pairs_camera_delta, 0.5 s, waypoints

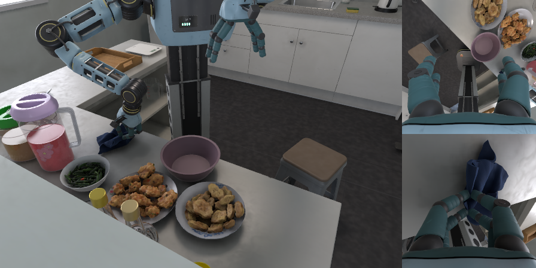R -288 -3 1035, -32 62 72, -81 -57 14, 0, tips 19 -5 131, 19 9 131, -19 5 127, -19 -9 127. L 89 -209 685, 1 80 60, -96 17 -21, 112, tips 19 66 131, 19 -66 131, -19 -66 131, -19 66 131. Camera 678, -1 -80 -60

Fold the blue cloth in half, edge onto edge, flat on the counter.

R: position x=+58 y=+46 z=+0 rotation rx=+2.1 ry=-3.6 rz=+4.0 grip=+1 thumb thumb_x=+0 thumb_y=+27 thumb_z=-18 index index_x=+0 index_y=-38 index_z=-28 middle middle_x=+0 middle_y=-26 middle_z=-18 ring ring_x=+0 ring_y=+27 ring_z=-17 | L: position x=+0 y=+0 z=+0 rotation rx=+0.0 ry=-0.1 rz=+0.0
